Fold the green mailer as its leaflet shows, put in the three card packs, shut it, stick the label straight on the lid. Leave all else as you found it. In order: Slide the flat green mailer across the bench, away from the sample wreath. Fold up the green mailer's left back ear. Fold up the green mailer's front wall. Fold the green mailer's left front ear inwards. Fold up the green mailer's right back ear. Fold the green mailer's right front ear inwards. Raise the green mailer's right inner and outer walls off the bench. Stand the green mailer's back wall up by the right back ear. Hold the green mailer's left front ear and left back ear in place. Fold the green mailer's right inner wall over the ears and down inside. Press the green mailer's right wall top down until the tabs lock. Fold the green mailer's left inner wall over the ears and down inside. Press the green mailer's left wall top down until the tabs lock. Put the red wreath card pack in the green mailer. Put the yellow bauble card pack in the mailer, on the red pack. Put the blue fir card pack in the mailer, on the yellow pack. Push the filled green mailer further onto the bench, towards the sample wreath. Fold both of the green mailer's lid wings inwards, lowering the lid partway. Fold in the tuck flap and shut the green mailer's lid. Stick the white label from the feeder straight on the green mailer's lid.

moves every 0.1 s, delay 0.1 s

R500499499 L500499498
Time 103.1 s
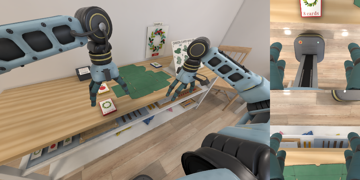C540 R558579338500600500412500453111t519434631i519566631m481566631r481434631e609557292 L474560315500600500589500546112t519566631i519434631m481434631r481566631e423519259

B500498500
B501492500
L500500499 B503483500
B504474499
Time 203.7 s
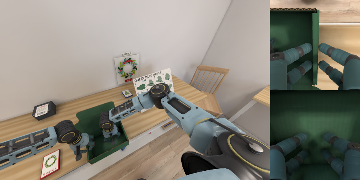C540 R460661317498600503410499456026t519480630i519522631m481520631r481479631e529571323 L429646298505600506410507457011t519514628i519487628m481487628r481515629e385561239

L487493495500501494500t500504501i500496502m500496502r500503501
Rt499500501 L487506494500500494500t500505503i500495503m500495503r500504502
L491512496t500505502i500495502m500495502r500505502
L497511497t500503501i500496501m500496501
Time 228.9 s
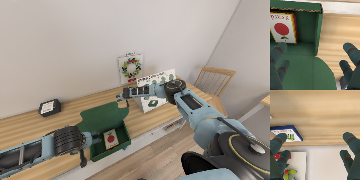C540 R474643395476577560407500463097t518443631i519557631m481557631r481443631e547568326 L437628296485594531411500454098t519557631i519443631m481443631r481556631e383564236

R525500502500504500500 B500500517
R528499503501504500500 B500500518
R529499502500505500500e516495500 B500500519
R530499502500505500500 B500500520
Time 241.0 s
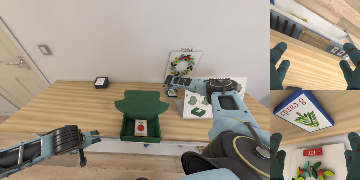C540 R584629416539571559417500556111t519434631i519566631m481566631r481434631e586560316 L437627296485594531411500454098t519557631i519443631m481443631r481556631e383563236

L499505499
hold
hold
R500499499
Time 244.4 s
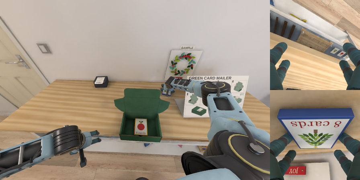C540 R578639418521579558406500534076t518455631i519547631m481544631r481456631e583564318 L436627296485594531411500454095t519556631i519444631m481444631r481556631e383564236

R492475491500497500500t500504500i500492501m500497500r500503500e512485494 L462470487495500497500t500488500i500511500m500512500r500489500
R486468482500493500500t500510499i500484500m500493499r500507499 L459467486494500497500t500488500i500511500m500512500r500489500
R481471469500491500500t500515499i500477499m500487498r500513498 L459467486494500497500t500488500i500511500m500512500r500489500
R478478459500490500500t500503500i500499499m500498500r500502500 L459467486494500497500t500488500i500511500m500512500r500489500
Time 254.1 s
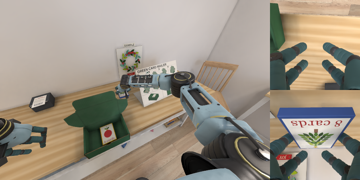C540 R472622395476579557408500461073t518457631i519546631m481520628r481478629e550558328 L400598285494599513411500454027t519521631i519478631m481479631r481522631e375552207

R489499496500498500500 B500500493
R493499497 B500500494
R495499497
R497499498500499500500 B500500498
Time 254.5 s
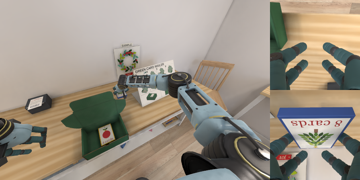C540 R468622394475579556409500460073t518457631i519546631m481520628r481478629e548559328 L400598285494599513411500454027t519521631i519478631m481479631r481522631e376552207

hold
hold
hold
R514490485496497498500
R526482471492494496500
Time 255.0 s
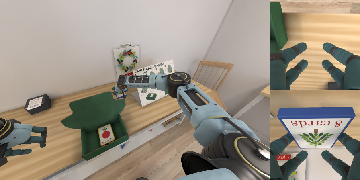C540 R467622394475579556409500459073t518457631i519546631m481520628r481478629e547559328 L400598285494599513411500454027t519521631i519478631m481479631r481522631e375552207

R535477463490492495500
R538478463489492494500
R542482464491492495500
R546486464494493497500e549490487
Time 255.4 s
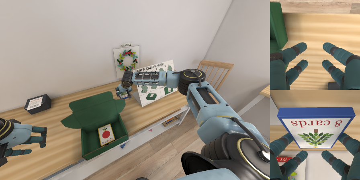C540 R477615383475585546412500452073t518457631i519546631m481520628r481478629e560554327 L400598285494599513411500454027t519521631i519478631m481479631r481522631e375552207

R550489464496494498500
R551491463497495498500
R546492461496495498500
R537493458496495497500
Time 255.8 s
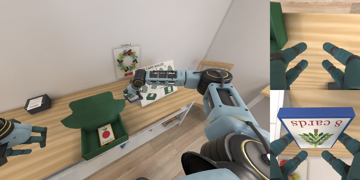C540 R494611370474588539417500445073t518457631i519546631m481520628r481478629e579552321 L400598285494599513411500454027t519521631i519478631m481479631r481522631e375552207

R525494455495497497500
R513495451495498496500
R500495449494500496500
R490496448494500496500e493493505
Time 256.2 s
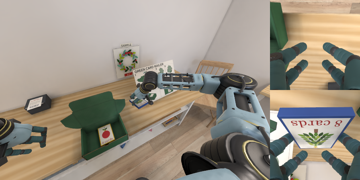C540 R504609355475591534419500441073t518457631i519546631m481520628r481478629e590552314 L400598285494599513411500454027t519521631i519478631m481479631r481522631e375552207

R480499450496501497500
R472502453499502499500
R463505458502504501500
R456507463504505503500
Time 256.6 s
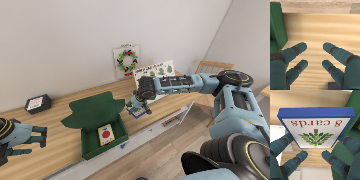C540 R498609337479593530418500442073t518457631i519546631m481520628r481478629e586551317 L400598285494599513411500454027t519521631i519478631m481479631r481522631e375552208

R451509467506505504500e441497524
R448510468506505504500
R446511469506506504500
R444512469506506505500
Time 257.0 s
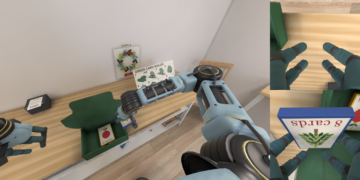C540 R481612325478590538415501448073t518457631i519546631m481520628r481478629e566550326 L400598285494599513411500454027t519521631i519478631m481479631r481522631e375552207

R445515470507506505500
R449518474507505505500
R461526483509503506500
R473532492510501507500e463519491
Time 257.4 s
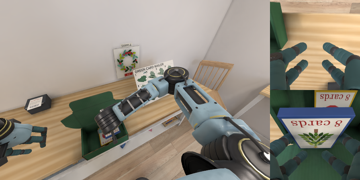C540 R462617316478585547411501455073t518457631i519546631m481520628r481478629e539554327 L400598285494599513411500454027t519521631i519478631m481479631r481522631e376552207

R487532498508500505500e479515494
R496527500
R501520501502500501500
R502514501t500511499i500483499
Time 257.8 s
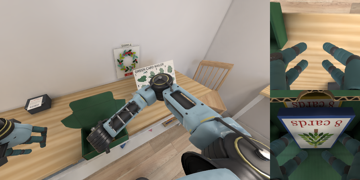C540 R454628314473579555410500456073t518457631i519546631m481520628r481478629e528560325 L400598285494599513411500454027t519521631i519478631m481479631r481522631e376552208

R502507500t500504500i500494500
Rt500499500i500501500m500501500r500499500
Rt500497500i500503500m500503500r500497500
Rt500495500i500504500m500506500r500494500
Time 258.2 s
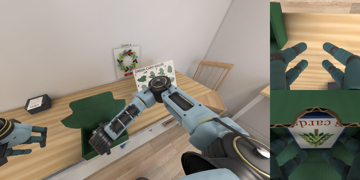C540 R454632314473579556410500456076t518456631i519548631m481520628r481478629e528562324 L400598285494599513411500454027t519521631i519478631m481479631r481522631e376552207

Rt500483500i500516500m500530503r500471502
Ri500516500m500532503r500469502
Rt500493500i500508500m500527501r500475501
Rt500502500i500498500r500487500
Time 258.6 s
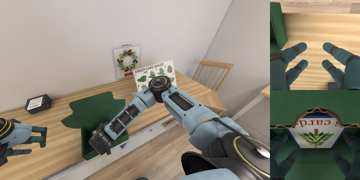C540 R454632314473579556410500456103t518441631i519561631m481542632r481456631e528562324 L400598285494599513411500454027t519521631i519478631m481479631r481522631e376552207

Ri500493500
Ri500495500m500503500
hold
hold
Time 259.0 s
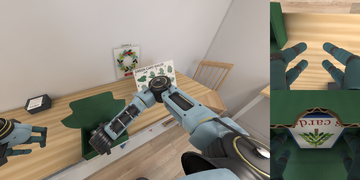C540 R454632314473579556410500456098t518443631i519557631m481556631r481443631e528562324 L400598285494599513411500454027t519521631i519478631m481479631r481522631e376552207

hold
R501500500
R502500501
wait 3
R500500503493500497500
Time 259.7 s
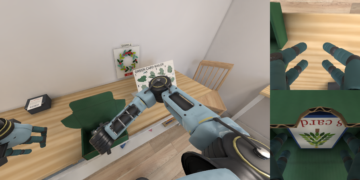C540 R454632314473579556410500456097t518443631i519557631m481557631r481443631e528562324 L400598285494599513411500454027t519521631i519478631m481479631r481522631e376552207

R498500507487500494500
R496500511483500492500
R495501512482500491500
R494503513481500491500
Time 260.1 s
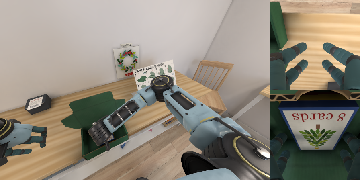C540 R454632316478586545410501456097t518443631i519557631m481557631r481443631e530561325 L400598285494599513411500454027t519521631i519478631m481479631r481522631e376552208

R493504514482500492500
R492503516488500495500
R491501519494500498500
R490499522
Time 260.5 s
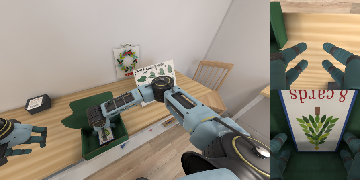C540 R451634321488596526410500456097t518443631i519557631m481557631r481443631e530562325 L400598285494599513411500454027t519521631i519478631m481479631r481522631e376552207

R489499524
R488500524500499501500
R488500523e491499497
R489500523501499501500
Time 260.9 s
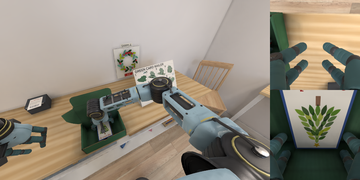C540 R447634329488596524410500456097t518443631i519557631m481557631r481443631e528563324 L400598285494599513411500454027t519521631i519478631m481479631r481522631e376552207

R491498520501499500500
R498493506r500499499
R506489490
R508490486
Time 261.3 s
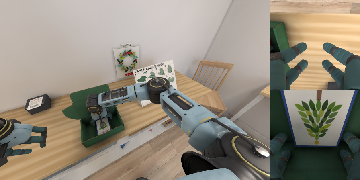C540 R444633336488596524411500455097t518443631i519557631m481557631r481443631e525562323 L400598285494599513411500454027t519521631i519478631m481479631r481522631e376552207

R506494491
Rr500500501
hold
hold
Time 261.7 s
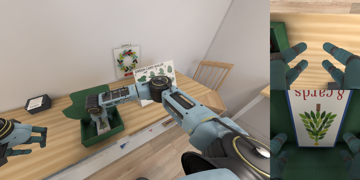C540 R445631332488596525411500455097t518443631i519557631m481557631r481442631e527561324 L400598285494599513411500454027t519521631i519478631m481479631r481522631e375552207

Rr500501500
R502495499e499495500 L502494499e500496501
R502487499e499487500 L502486499e500489501
R501477500e500480500 L501477500e500481502
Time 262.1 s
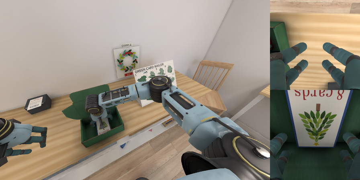C540 R445631332488596525411500455097t518443631i519557631m481557631r481443631e527561324 L400598285494599513411500454027t519521631i519478631m481479631r481522631e376552207

R501471499e500476500 L501472500e500476502
R501472499e500476500 L502473500e500476502
R501477499e499479500 L502477499e500478502
R501480500e499480500 L502480499e499481501
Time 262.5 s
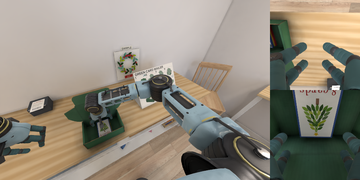C540 R445629332488596525411500455097t518443631i519557631m481557631r481443631e527560324 L400596285494599513411500454027t519521631i519478631m481479631r481522631e376551208

R501478500e499478500 L501477499e499479501
R501476500e500476500 L501476500e499476501
R502479499e499477499 L501479499e500475501
Le500483500
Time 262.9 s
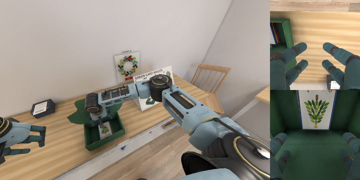C540 R445629332488596525411500455097t518443631i519557631m481557631r481443631e527560324 L400596285494599513411500454027t519521631i519478631m481479631r481522631e376552207

hold
hold
hold
hold
